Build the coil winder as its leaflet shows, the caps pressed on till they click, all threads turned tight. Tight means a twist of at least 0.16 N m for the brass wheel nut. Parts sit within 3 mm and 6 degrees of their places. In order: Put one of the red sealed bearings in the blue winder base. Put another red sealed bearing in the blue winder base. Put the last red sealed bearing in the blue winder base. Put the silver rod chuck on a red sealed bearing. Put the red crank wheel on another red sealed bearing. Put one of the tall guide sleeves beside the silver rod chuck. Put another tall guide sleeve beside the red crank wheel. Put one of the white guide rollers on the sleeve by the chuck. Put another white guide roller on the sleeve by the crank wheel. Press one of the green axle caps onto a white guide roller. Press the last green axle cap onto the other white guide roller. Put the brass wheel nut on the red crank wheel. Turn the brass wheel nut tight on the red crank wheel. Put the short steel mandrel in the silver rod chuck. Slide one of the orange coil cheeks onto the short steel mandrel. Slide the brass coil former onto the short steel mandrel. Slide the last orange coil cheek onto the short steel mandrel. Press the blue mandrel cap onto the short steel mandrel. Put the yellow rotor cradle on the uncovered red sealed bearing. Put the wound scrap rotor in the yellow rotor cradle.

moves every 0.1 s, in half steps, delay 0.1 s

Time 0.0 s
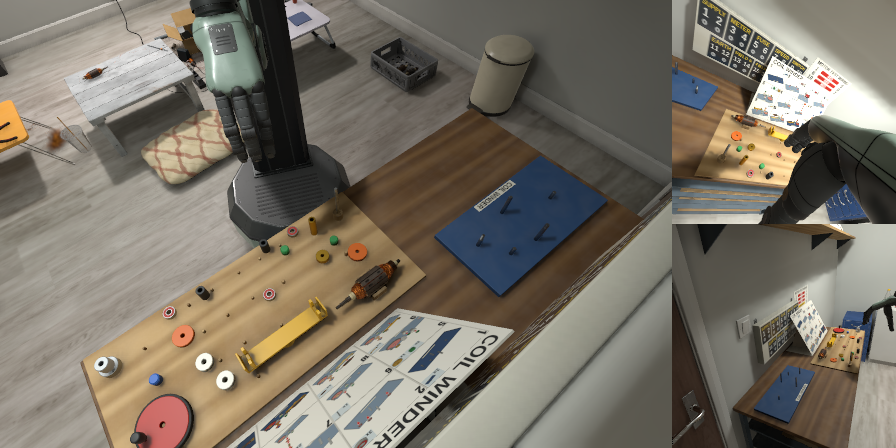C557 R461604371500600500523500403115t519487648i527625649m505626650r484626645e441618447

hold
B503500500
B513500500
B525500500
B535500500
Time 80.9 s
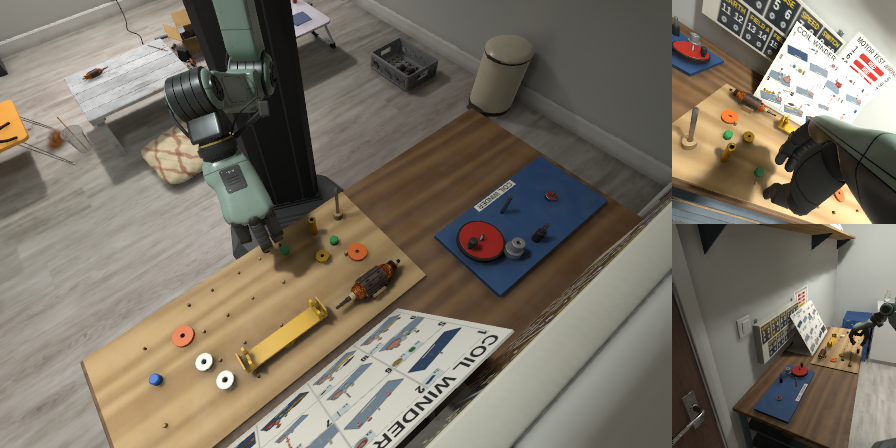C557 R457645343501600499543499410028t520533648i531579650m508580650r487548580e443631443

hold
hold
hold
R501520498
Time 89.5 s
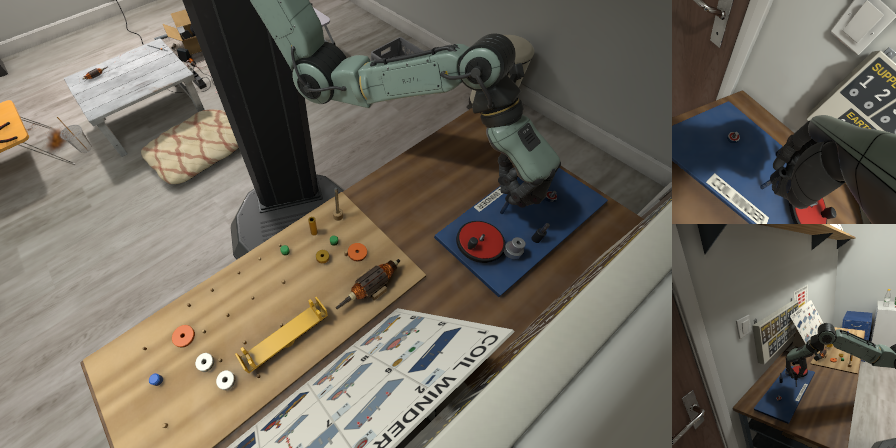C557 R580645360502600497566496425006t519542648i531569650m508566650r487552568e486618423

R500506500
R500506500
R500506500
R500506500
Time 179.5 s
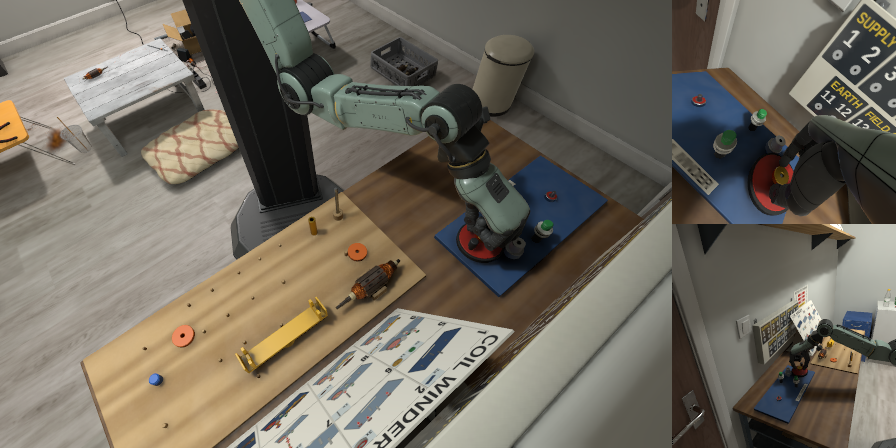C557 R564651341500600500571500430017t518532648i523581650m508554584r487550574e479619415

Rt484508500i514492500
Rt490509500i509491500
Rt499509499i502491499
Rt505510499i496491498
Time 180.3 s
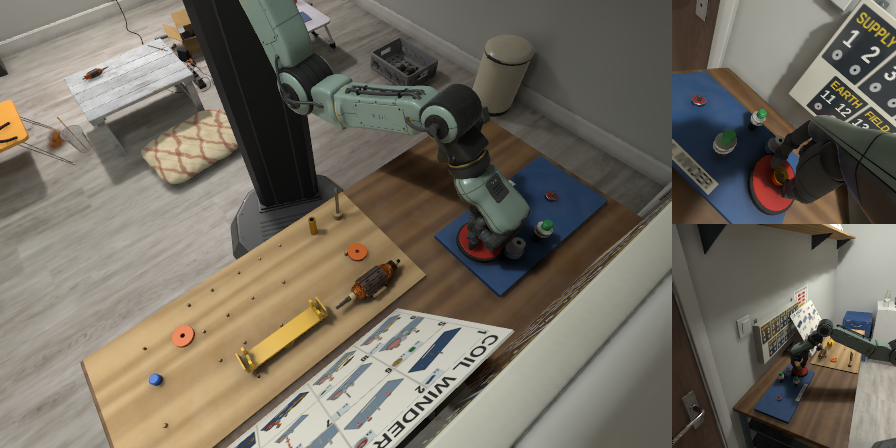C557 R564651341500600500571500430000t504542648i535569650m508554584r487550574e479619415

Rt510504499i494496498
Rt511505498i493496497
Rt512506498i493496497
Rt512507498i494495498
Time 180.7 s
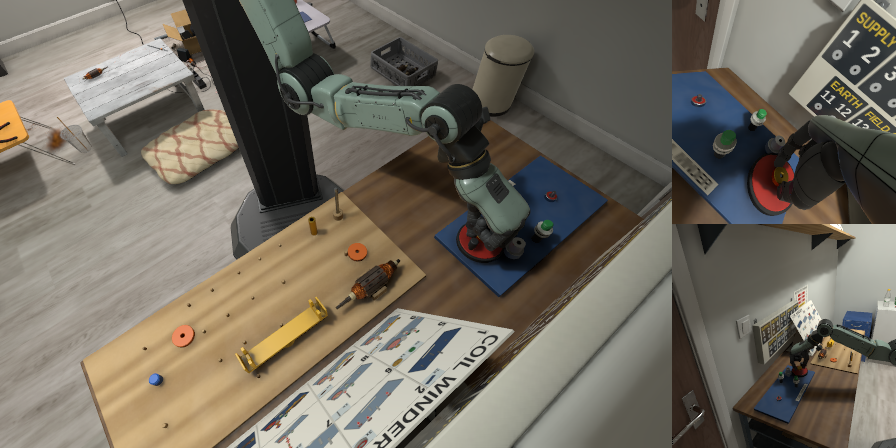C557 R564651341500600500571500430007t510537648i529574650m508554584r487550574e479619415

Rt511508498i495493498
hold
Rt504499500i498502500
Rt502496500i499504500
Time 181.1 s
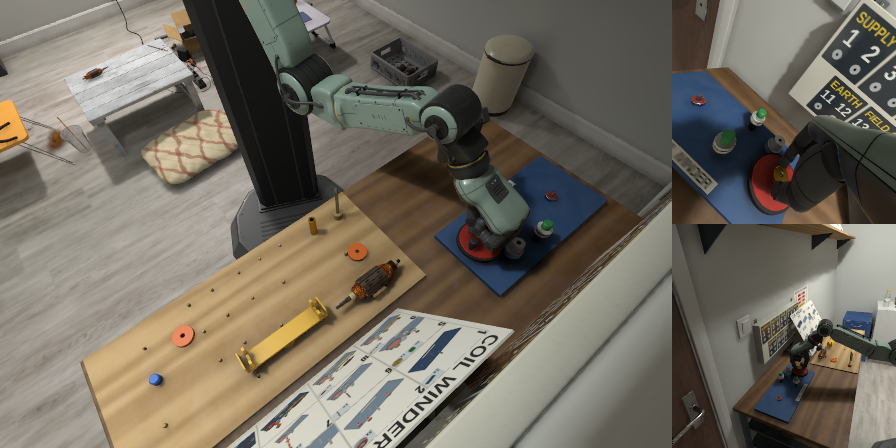C557 R564651341500600500571500430011t518535649i521577650m508554584r487550574e478619415

Rt500496499i500505500
Rt494498499i505502500
Rt488502500i512498500
Rt484507500i515493500
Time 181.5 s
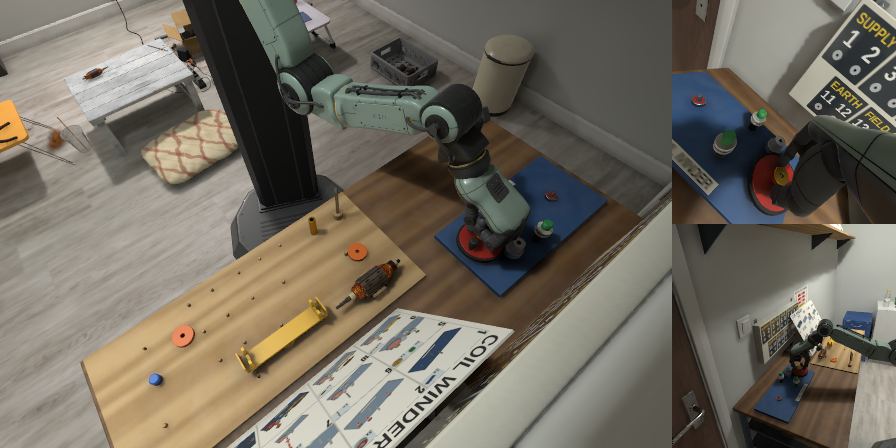C557 R564651341500600500571500430016t515532648i525581650m508554584r487550574e479619415

Rt487509500i512492500
Rt495509500i505492500
Rt503509500i498491499
Rt507510499i494490497
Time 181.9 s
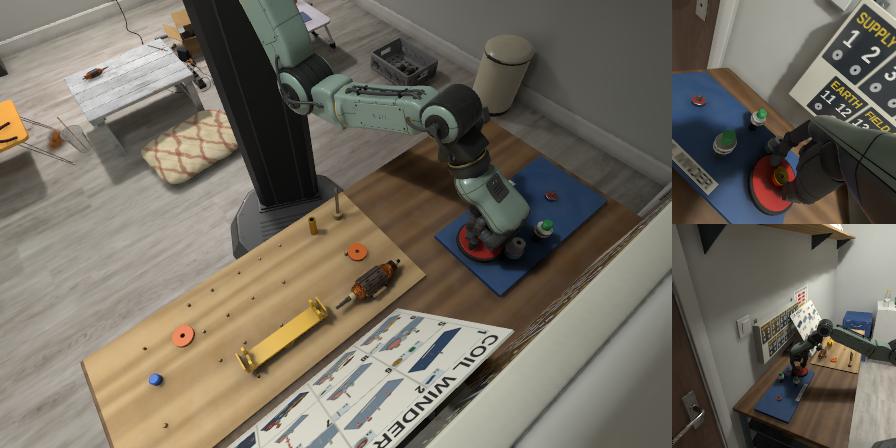C557 R564651341500600500571500430002t501541648i538571650m508554584r487550574e479619415

Rt509506500i495494498
hold
Rt510504499i496496498
Rt510504499i495497498
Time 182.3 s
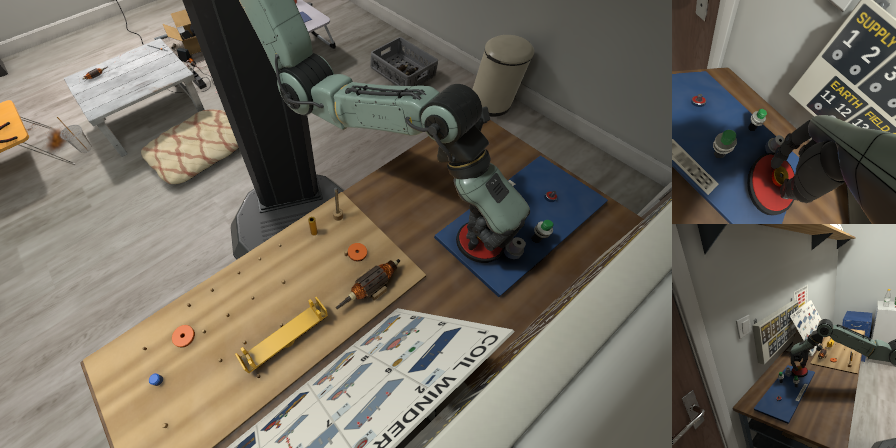C557 R564651341500600500571500430001t504542649i535570650m508554584r487550574e479619415

Rt511505498i493497498
Rt512505498i493496498
Rt512506498i493495498
Rt511508498i494494498
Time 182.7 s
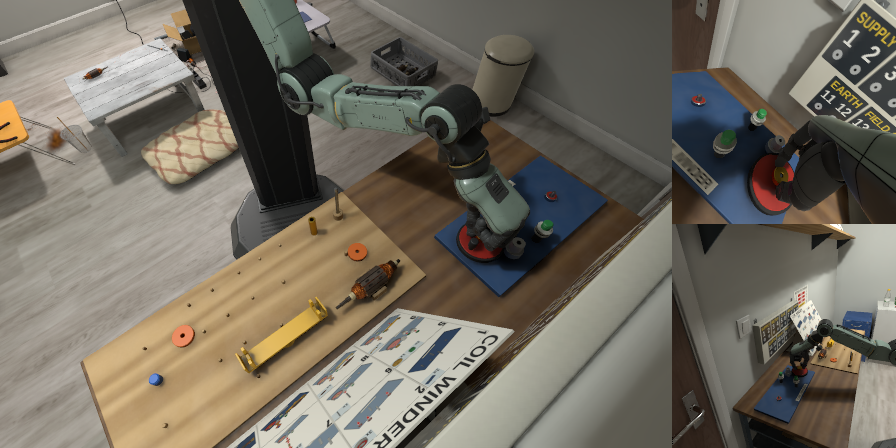C557 R564651341500600500571500430008t512537648i528575650m508554584r487550574e479619415

Rt509509498i495493498
Rt504500500i496501500
Rt502497499i499504499
Rt501496499i500505499
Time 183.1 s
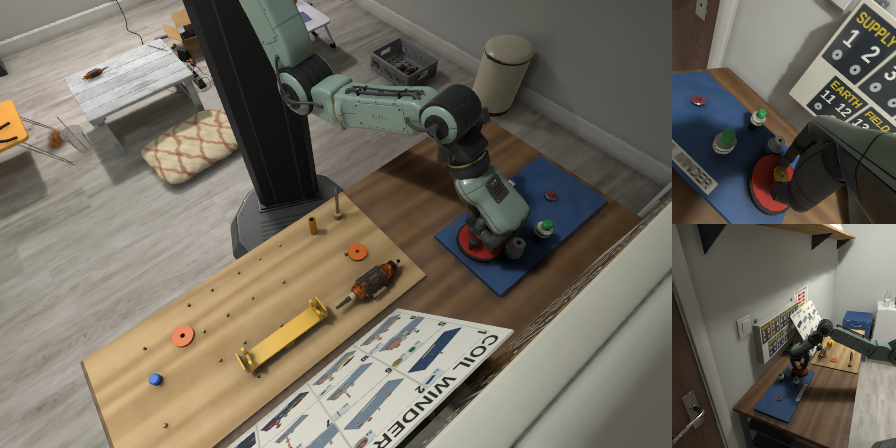C557 R564651341500600500571500430012t518534649i520578650m508554584r487550574e478619415

R500500500t497497500i503503500
Rt490500500i509500500
Rt485505500i515495500
Rt485509500i514492500
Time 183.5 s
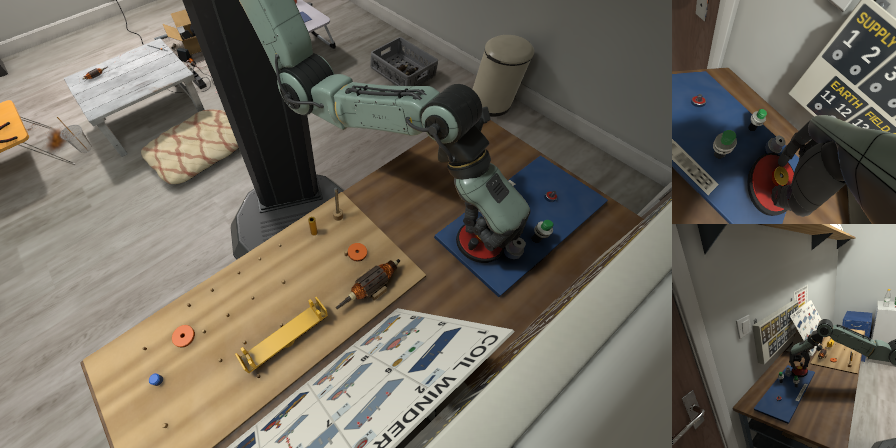C557 R564651341500600500571500430016t512532648i528580650m508554584r487550574e479619415

Rt492509500i508492500
Rt500509499i500491499
Rt506510499i495490498
Rt508509499i495491498
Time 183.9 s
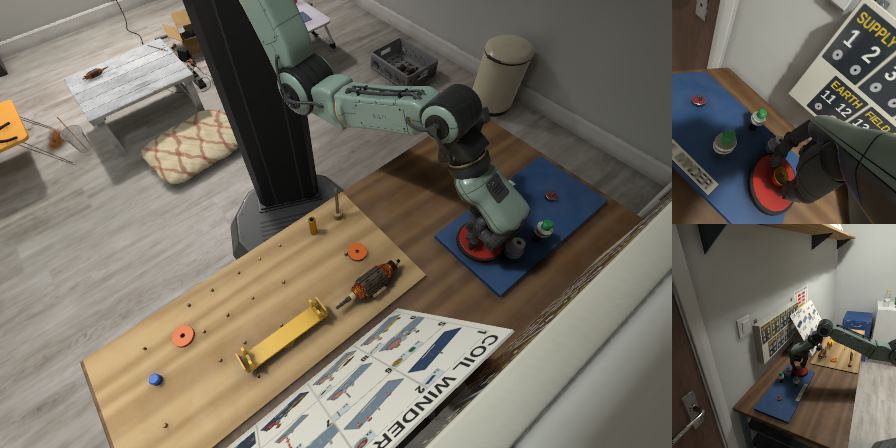C557 R564651341500600500571500430002t501541648i538571650m508554584r487550574e479619415

Rt508505500i496495499
Rt509505500i496496499
Rt510504499i495497498
Rt511504499i494497498
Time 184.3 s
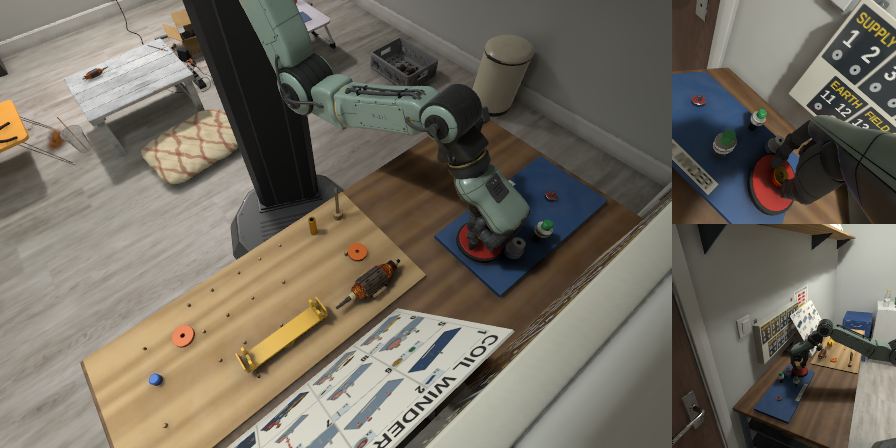C557 R564651341500600500571500430002t505541649i534570650m508554584r487550574e479619415

Rt512505498i494496497
Rt512506498i493495498
Rt511507498i493494498
Rt510508498i494493498
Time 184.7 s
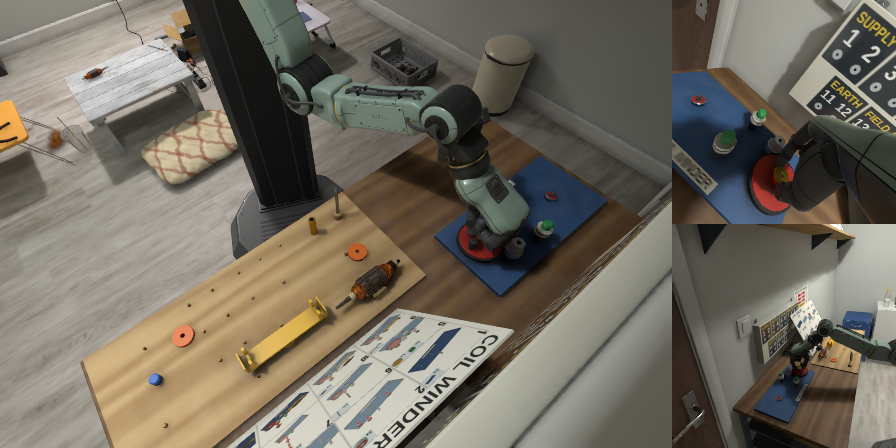C557 R564652341500600500571500430009t513536648i526575650m508554584r487550574e478619415

Rt508509498
Rt503499500i498502500
Rt502496500i500505500
Rt500496500i502505500
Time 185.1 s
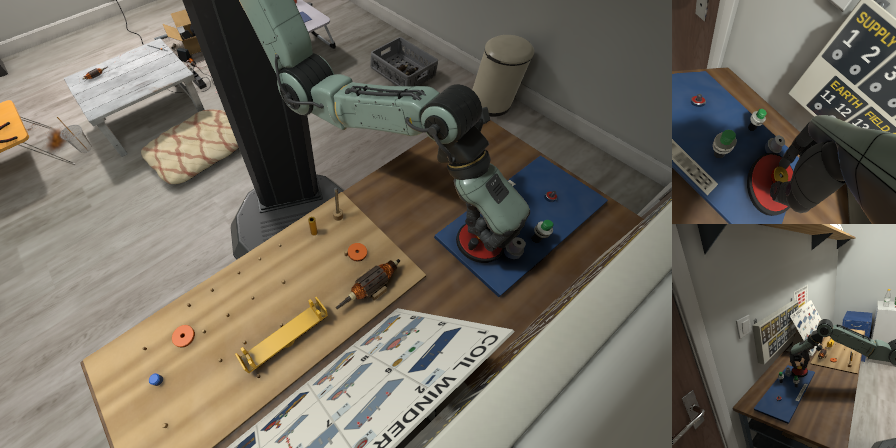C557 R564651341500600500571500430012t519534649i520578650m508554584r487550574e478619415

Rt493499499i507502499
Rt487503500i513497500
Rt484508500i515493500
Rt489509500i511491500
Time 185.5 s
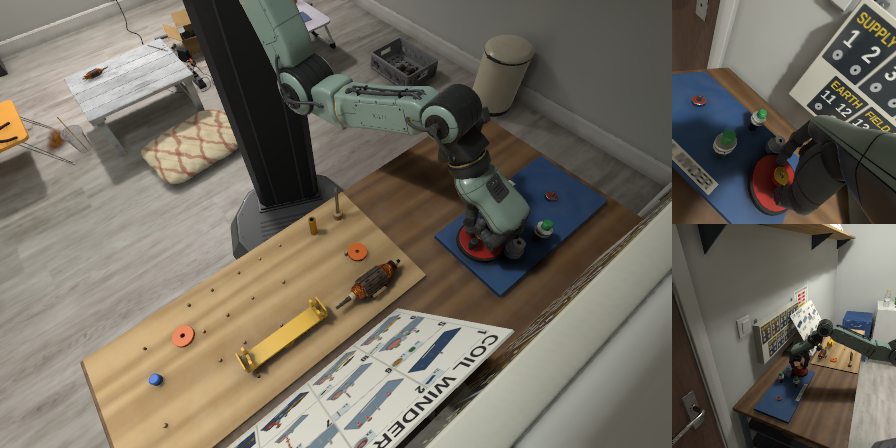C557 R564651341500600500571500430014t509533649i532579650m508554584r487550574e479619415

Rt497509499i503492499
Rt504509499i496491498
Rt507509499i494491498
R500500500t508506500i495494499
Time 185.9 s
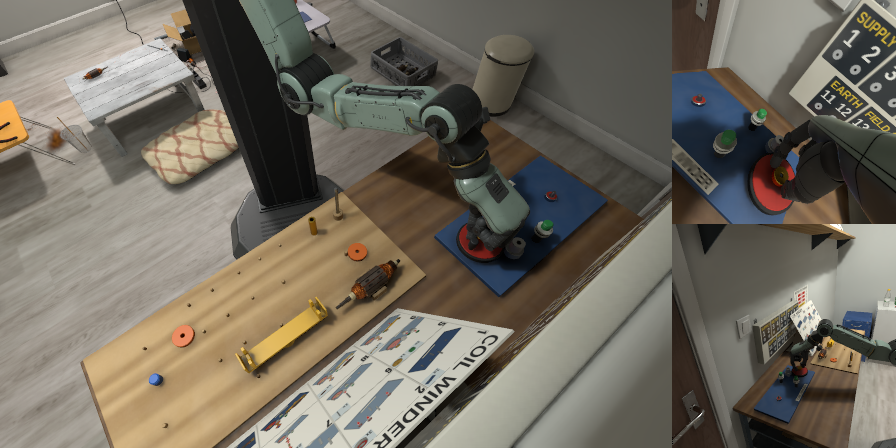C557 R564652341500600500571500430000t503542648i536569649m508554584r487550574e479619415

Rt508505500i496496499
Rt509504499i496496498
Rt510505499i495496498
Rt511505499i494496498
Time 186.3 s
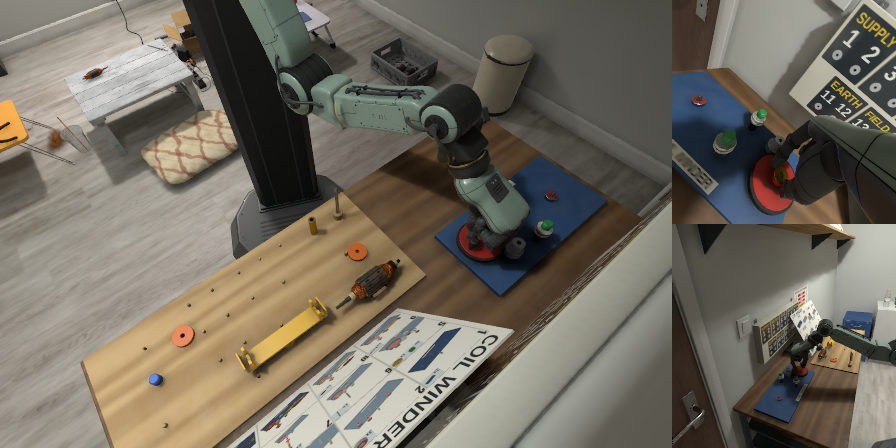C557 R564651341500600500571500430003t506540648i533571650m508554584r487550574e478619415

Rt512505498i493496498
Rt512506498i493495498
Rt511508497i494494497
Rt509509498i496493498
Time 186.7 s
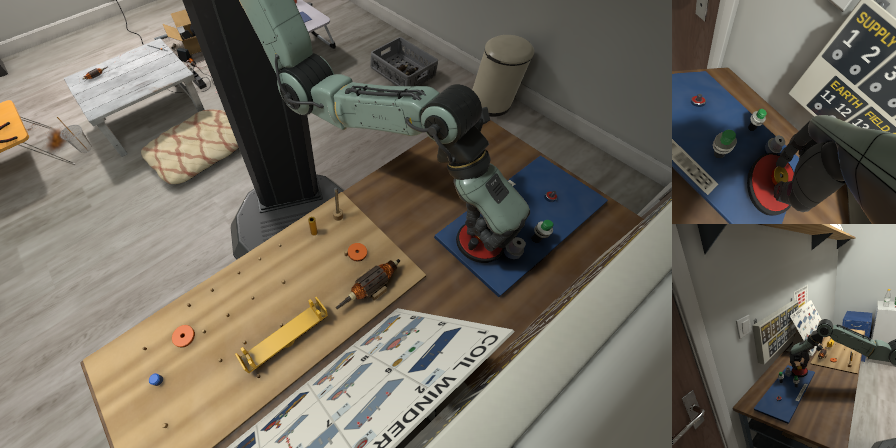C557 R564652341500600500571500430010t514536649i525576650m508554584r487550574e478619415

Rt504500500i497501500
Rt502496500i499504500
Ri500504500
Rt496497500i504503500
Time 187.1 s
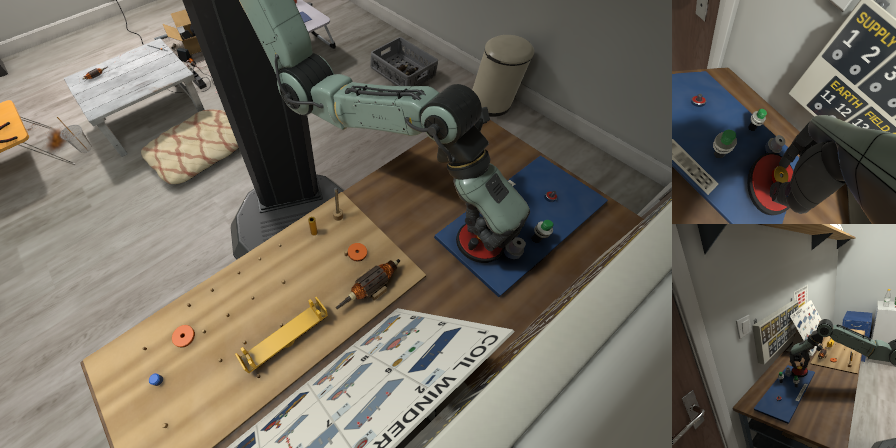C557 R564652341500600500571500430014t519533649i521579650m508554584r487550574e478619415

Rt489501500i511499500
Rt484506500i515494500
R500500500t485509499i513492499
Rt493509499i506492499
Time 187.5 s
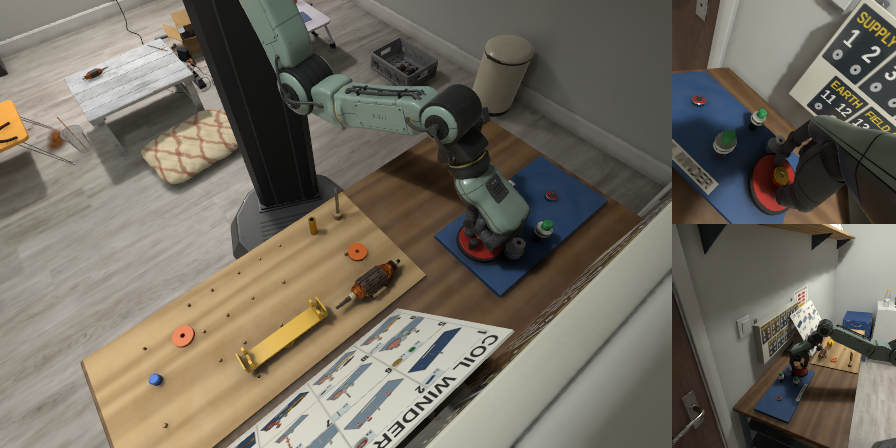C557 R564652341500600500571500430011t505535649i535577650m508554584r487550574e479619415

Rt502509499i499492499
Rt507509500i495491499
Rt509506500i495493499
hold
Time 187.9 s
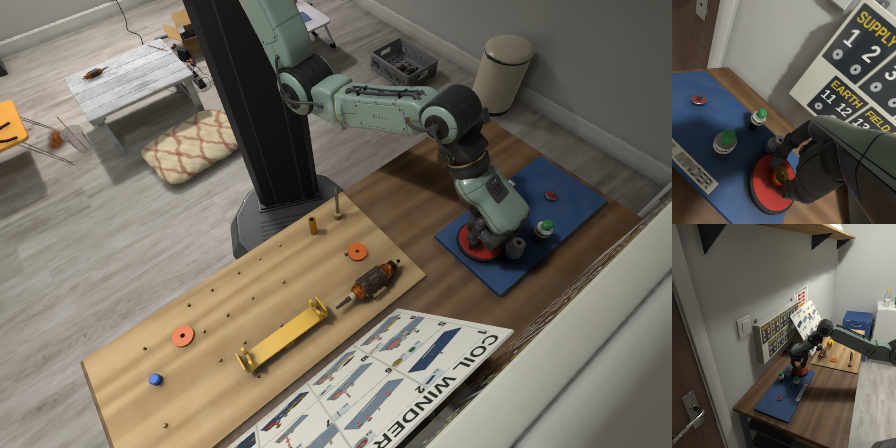C557 R564652341500600500571500430000t503543648i536569650m508554584r487550574e478619415

Rt509505499i496496498
Rt510505499i495496498
Rt511504499i494497498
Rt511505498i493496497
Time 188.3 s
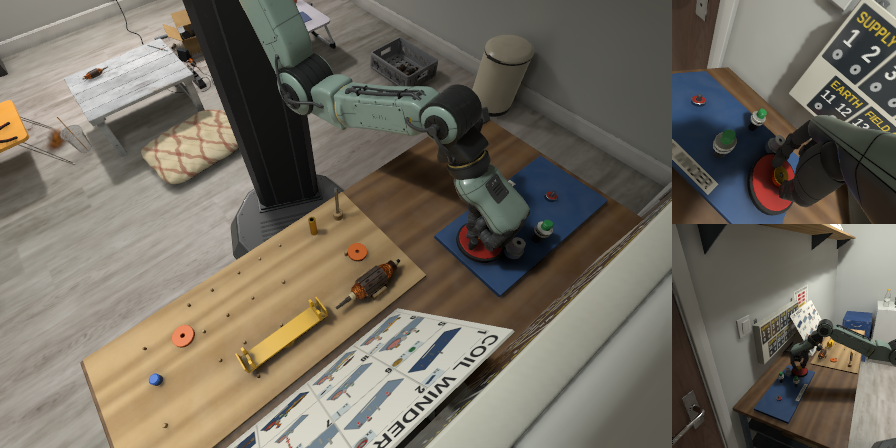C557 R564652341500600500571500430003t506540648i533571650m508554584r487550574e478619415

Rt512506498i493495497
Rt511507498i493494498
Rt510508498i495493498
Rt505500500i496501500
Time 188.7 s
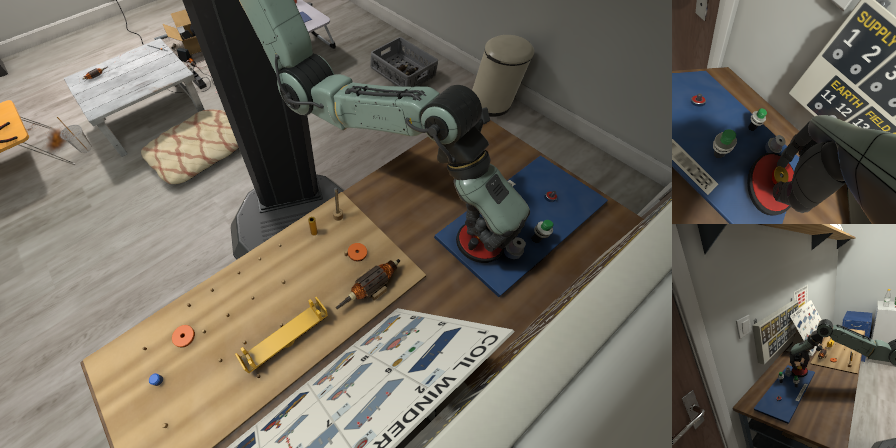C557 R564652341500600500571500430010t515536649i523576650m508554584r487550574e478619415

Rt503498500i499503500
Rt502496500i500505500
Rt499497500i503503500
Rt492499500i508501500
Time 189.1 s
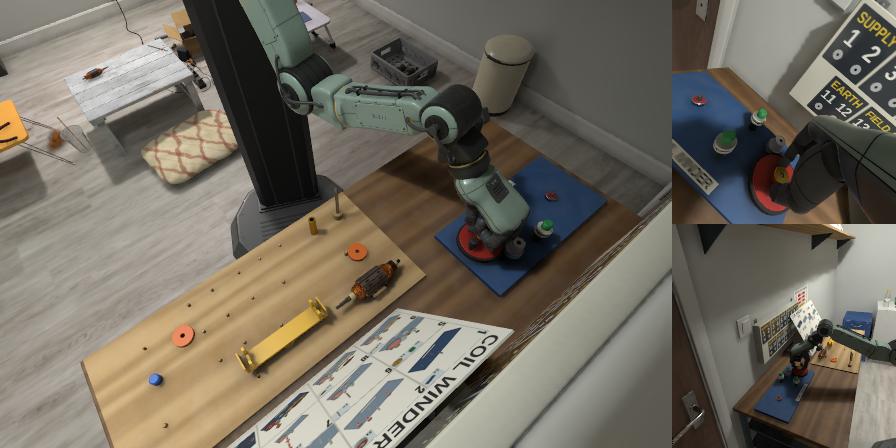C557 R564652341500600500571500430015t519532649i521581650m508554584r487550574e478619415

Rt485504500i513496500
Rt484508500i514492500
Rt490509499i509491499
Rt499509499i502492499
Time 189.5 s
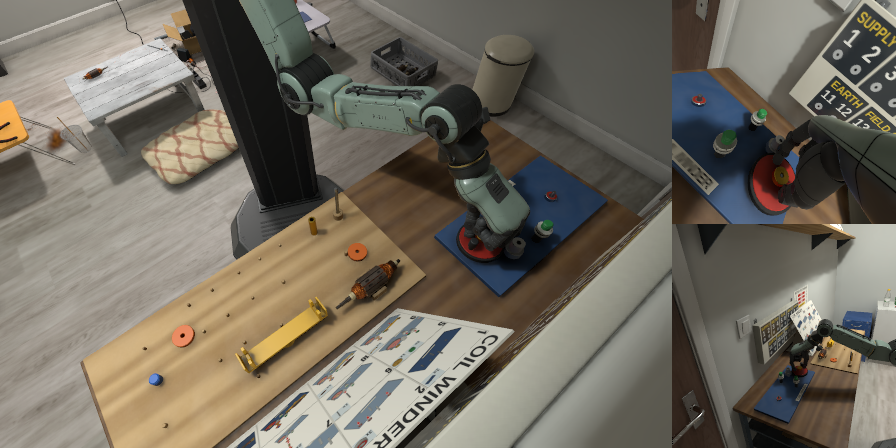C557 R564652341500600500571500430009t502537649i537575650m508554584r487550574e479619415

Rt505510499i496491498
Rt508509499i495491498
Rt508506500i496495499
Rt509505500i496496499
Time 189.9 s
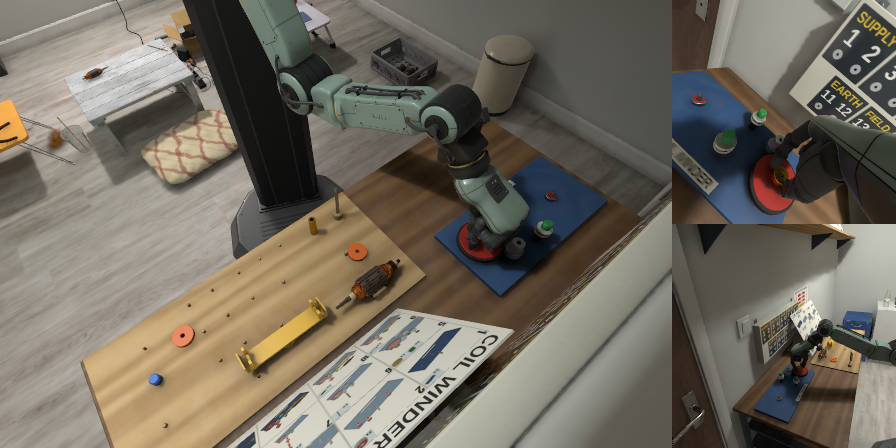C557 R564652341500600500571500430000t503543648i536569649m508554584r487550574e478619415

Rt509504499i495496498
Rt510504499i494496498
Rt511505498i493496497
Rt512506498i493496498
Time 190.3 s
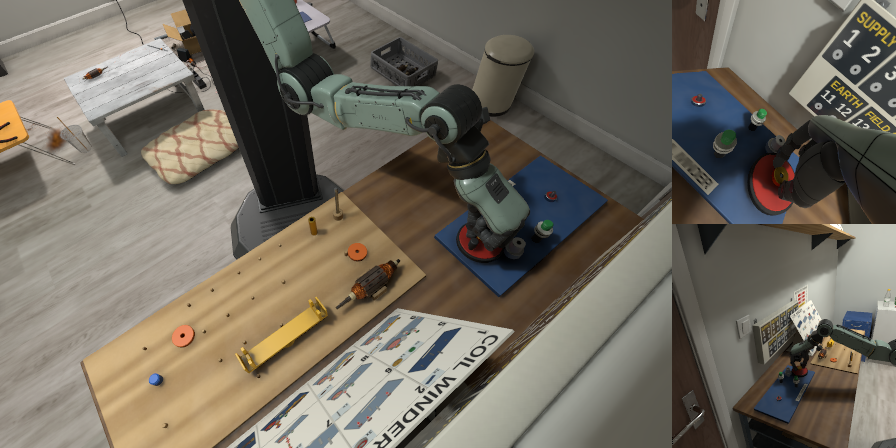C557 R564652341500600500571500430005t507539649i531573650m508554584r487550574e478619415

Rt512507498i494495498
Rt511508498i495493498
hold
Rt503499500i497502500
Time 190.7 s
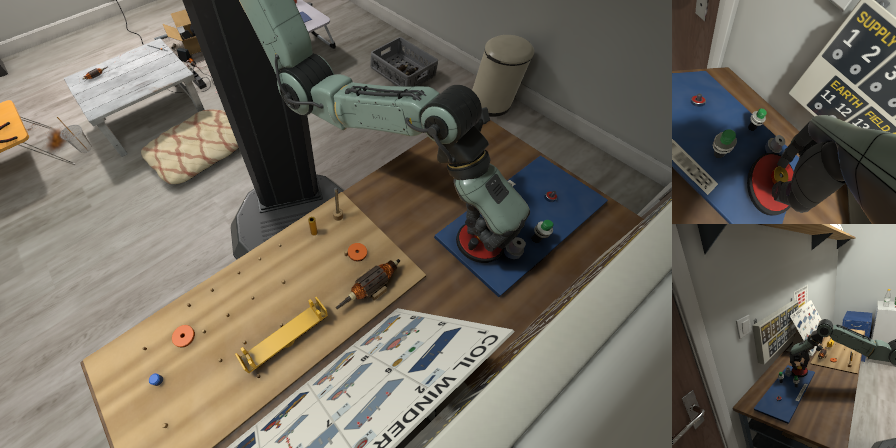C557 R564652341500600500571500430010t517535649i522576650m508554584r487550574e478619415

Rt502496500i499505500
Rt501496500i500505500
Rt495498500i505502500
Rt488502500i512498500
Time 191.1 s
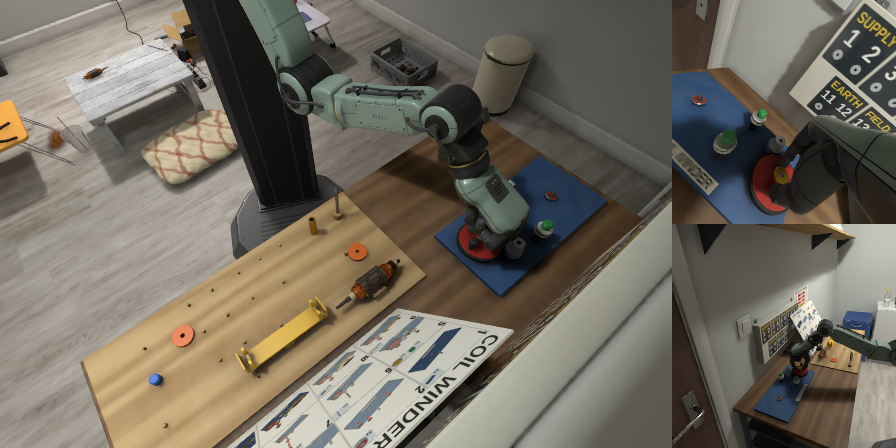C557 R564652341500600500571500430016t519532649i521581650m508554584r487550574e478619415

Rt484507500i516493500
Rt487509499i513492499
Rt495509499i505492499
Rt503509499i497491499
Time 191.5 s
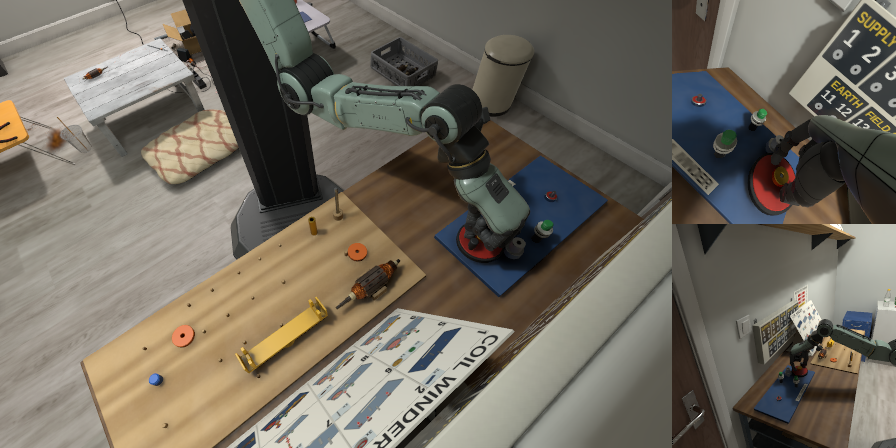C557 R564652341500600500571500430006t501539648i539574650m508554584r487550574e479619415

Rt507510499i494490498
Rt509507500i495494499
Rt508505500
Rt509505499i496496498
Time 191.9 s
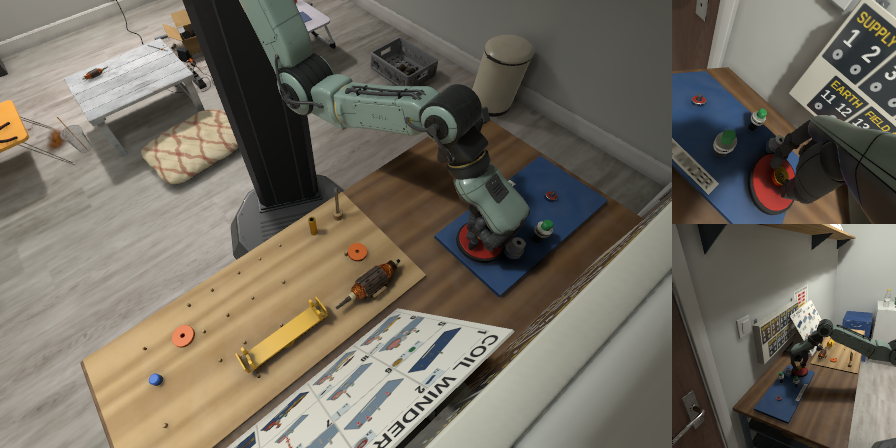C557 R564652341500600500571500430001t504542648i535569650m508554584r487550574e478619415

Rt510505499i495496498
Rt511505499i493497498
Rt512505498i493496498
Rt512506498i493495498
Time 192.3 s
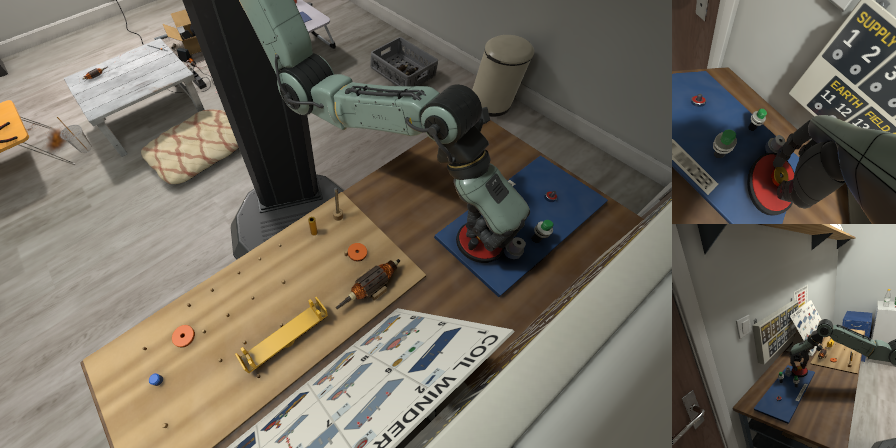C557 R564652341500600500571500430006t509538649i530573650m508554584r487550574e478619415

Rt511508497i494494497
Rt509509498i495493498
Rt504500500i496501500
Rt502497500i498504500
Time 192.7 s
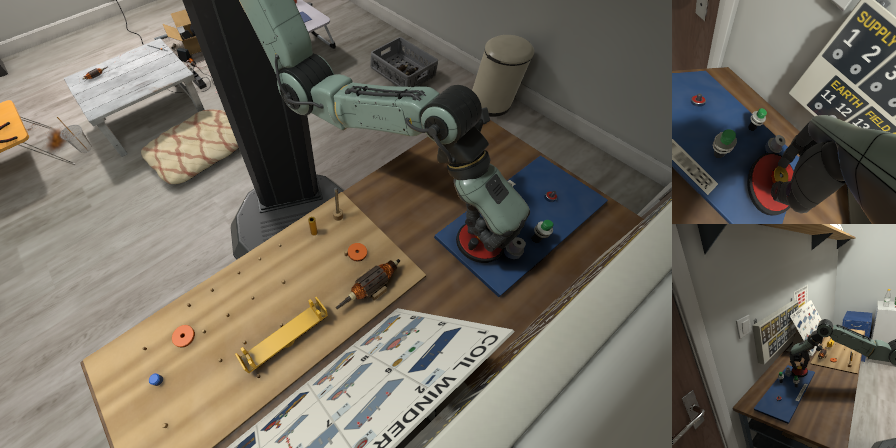C557 R564652341500600500571500430011t518535649i521577650m508554584r487550574e478619415

Rt502496499i500505499
Rt498497499i504503499
Rt490500500i509500500
Rt484505500i514495500
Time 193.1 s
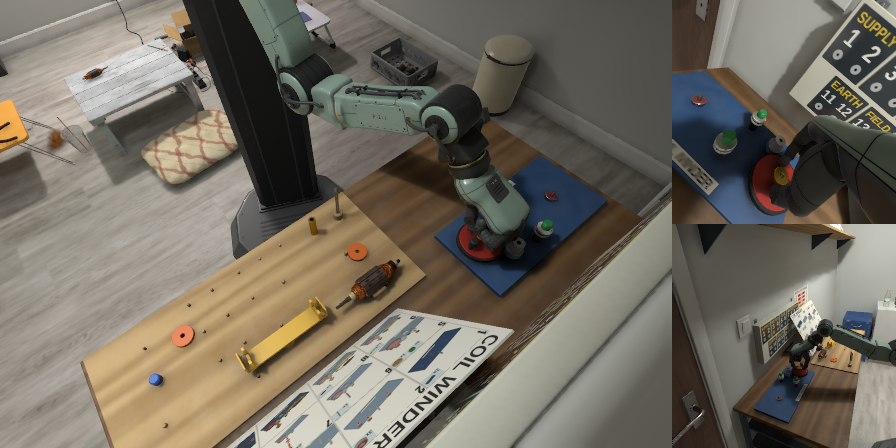C557 R564652341500600500571500430017t518531648i523581649m508554584r487550574e478619415

Rt484509500i514492500
Rt492509500i508492500
Rt500509500i500492500
Rt507510499i495490498
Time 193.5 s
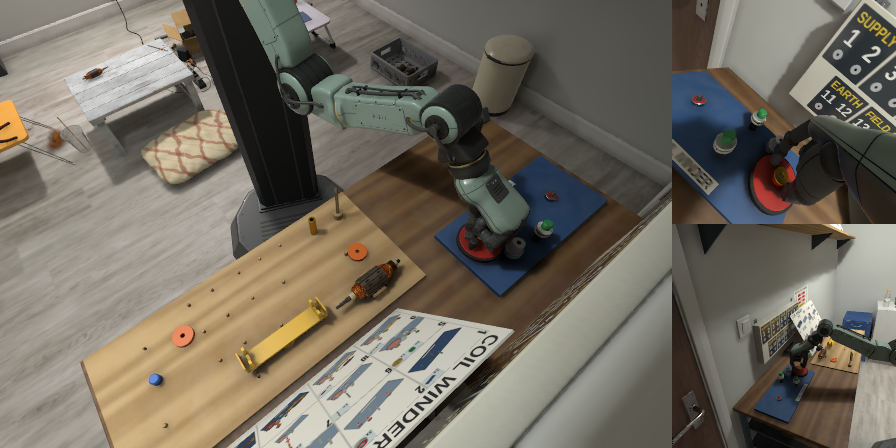C557 R564652341500600500571500430004t501540648i539573650m508554584r487550574e479619415

Rt508509499i495491498
Rt508505500i496495499
Rt509504500
Rt510504499i495496498
